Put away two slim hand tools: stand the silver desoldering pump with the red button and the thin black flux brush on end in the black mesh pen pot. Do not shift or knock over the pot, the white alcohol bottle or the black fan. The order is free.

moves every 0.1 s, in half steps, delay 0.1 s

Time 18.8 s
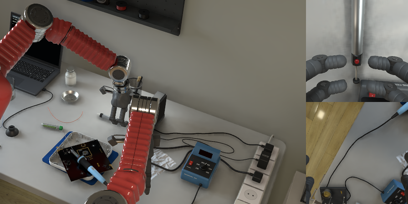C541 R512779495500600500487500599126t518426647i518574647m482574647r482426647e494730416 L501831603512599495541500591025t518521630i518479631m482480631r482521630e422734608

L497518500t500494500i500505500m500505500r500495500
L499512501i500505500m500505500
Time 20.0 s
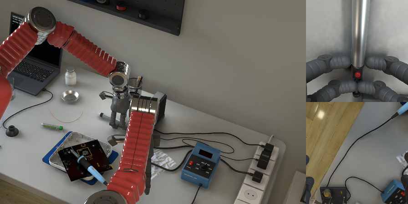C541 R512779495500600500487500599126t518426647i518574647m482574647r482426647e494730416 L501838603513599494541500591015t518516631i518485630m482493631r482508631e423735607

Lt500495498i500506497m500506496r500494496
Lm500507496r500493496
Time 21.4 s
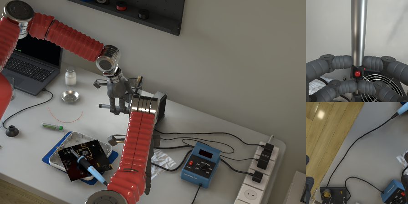C541 R512779496500600500487500599126t518426647i518574647m482574647r482426647e494730416 L501818603530595497528494596009t518513630i518488630m482493631r482508630e406734612

L500478506500494492500
L499462510501490484500
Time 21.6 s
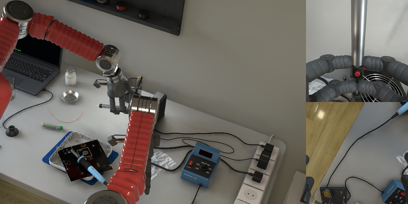C541 R512779495500600500487500599126t518426647i518574647m482574647r482426647e494730416 L501817603531595497528494596009t518513630i518488630m482493631r482508630e406734612

L498456511502484477500
L499458510503480473500
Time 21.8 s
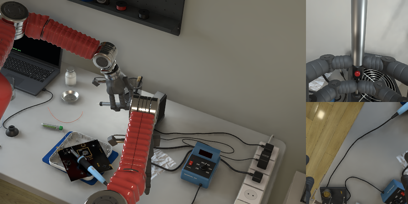C541 R512779495500600500487500599126t518426647i518574647m482574647r482426647e494730416 L501813604538593499523492597009t518513630i518488630m482493631r482508630e402736613

L501462511503480470500
L501462511503482467500
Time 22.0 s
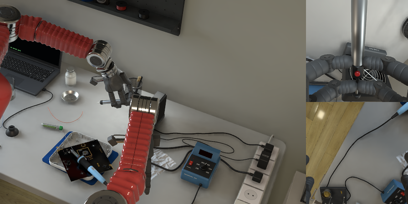C541 R512779495500600500487500599126t518426647i518574647m482574647r482426647e494730416 L502809606547588503514489598009t518513630i518488630m482493631r482508630e395740614

L499462513505484467500
L501460514505484467500
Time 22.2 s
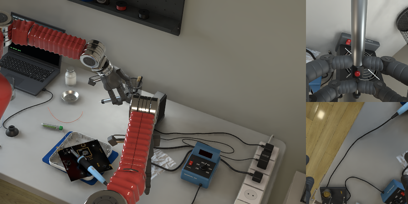C541 R512779495500600500487500599126t518426647i518574647m482574647r482426647e494730416 L502806607555584506508487599009t518513630i518488630m482493631r482508630e389746614

L501460517505484464500e453550493
L502462518505488464500e456548490
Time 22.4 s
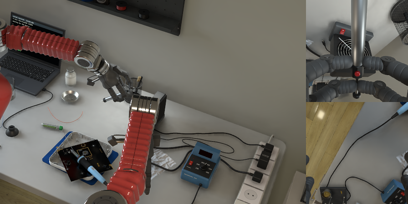C541 R512779495500600500487500599126t518426647i518574647m482574647r482426647e494730416 L502802608564576511501485599009t518513630i518488630m482493631r482508630e384752613

L503464521505490464500
L505462524507492463500
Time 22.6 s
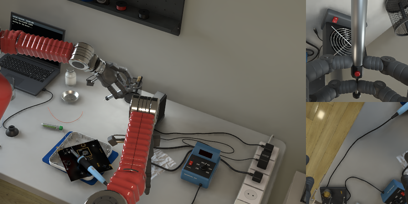C541 R512779495500600500487500599126t518426647i518574647m482574647r482426647e494730416 L503797611574565517493483598009t518513630i518488630m482493631r482508630e379757612

L504466528507494463500
L506466529507498463500
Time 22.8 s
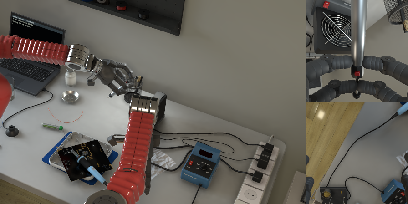C541 R512779495500600500487500599126t518426647i518574647m482574647r482426647e494730416 L504793614582554521487482598009t518513630i518488630m482493631r482508630e375762611

L506470532507500463500
L506476535505502461500
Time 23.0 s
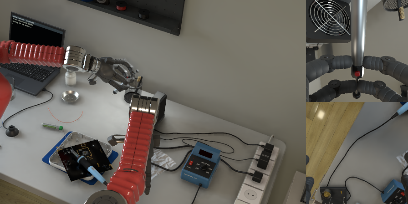C541 R512779495500600500487500599126t518426647i518574647m482574647r482426647e494730416 L505790617588542522485482597009t518513630i518488630m482493631r482508630e372768609

L508480539504506463500
L509482541504508463500
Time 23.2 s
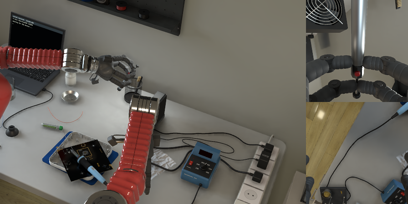C541 R512779495500600500487500599126t518426647i518574647m482574647r482426647e494730416 L506788620592532522483482597009t518513630i518488630m482493631r482508630e370773607

L509486541502508464500
L508492539501508466500i500516490m500517488r500483489
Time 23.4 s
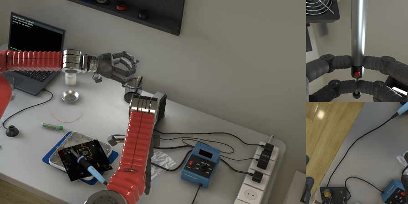C541 R512779495500600500487500599126t518426647i518574647m482574647r482426647e494730416 L508785626597516519484483597009t518513630i518488630m482493631r482508630e369777605

L508496536501508469500i500515491m500516489r500484490
L507496534501508472500
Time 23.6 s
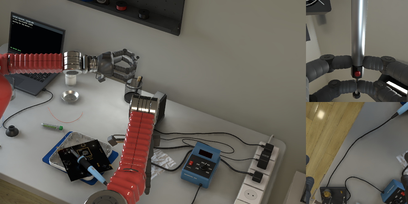C541 R512779495500600500487500599126t518426647i518574647m482574647r482426647e494730416 L509785630599505516485485598009t518513630i518488630m482493631r482508630e370780604

L507496534502506480500
L507498534501504487500
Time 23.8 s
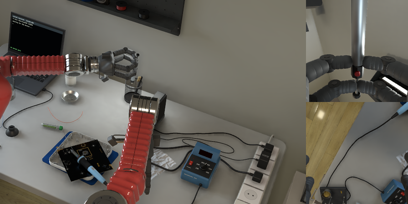C541 R512779495500600500487500599126t518426647i518574647m482574647r482426647e494730416 L510784633599495513487486598009t518513630i518488630m482493631r482508630e372782604

L504496522
L500496508500502497500
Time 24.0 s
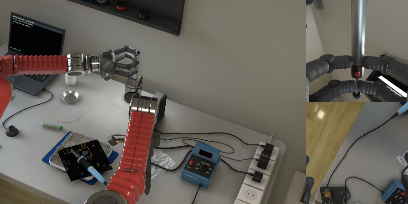C541 R512779495500600500487500599126t518426647i518574647m482574647r482426647e494730416 L511784637599491512487486598009t518513630i518488630m482493631r482508630e374781605

hold
hold
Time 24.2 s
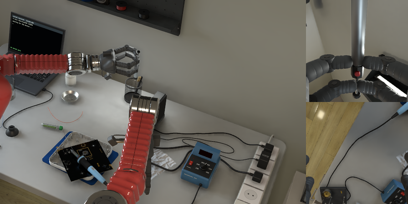C541 R512779495500600500487500599126t518426647i518574647m482574647r482426647e494730416 L511784637599491511488486598009t518513630i518488630m482493631r482508630e375780605

L499522499
L497550497501498499500
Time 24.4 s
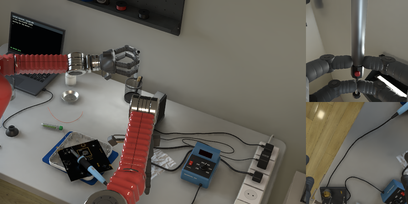C541 R512779495500600500487500599126t518426647i518574647m482574647r482426647e494730416 L511784637599491511488486598009t518513630i518488630m482493631r482508630e375780605

L496570499
L497570500
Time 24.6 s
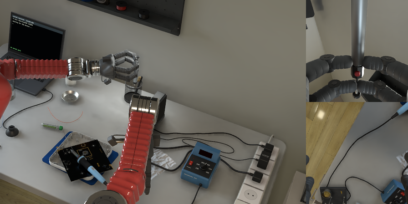C541 R512779496500600500487500599126t518426647i518574647m482574647r482426647e494730416 L510792637599490512487486598009t518513630i518488630m482493631r482508630e375784604

L499564499
L499554499
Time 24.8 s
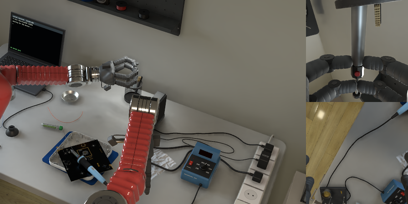C541 R512779495500600500487500599126t518426647i518574647m482574647r482426647e494730416 L510799637599490512487486598009t518513630i518488630m482493631r482508630e376788602

L497540500
L497526500t500494496i500512493m500512492r500488492
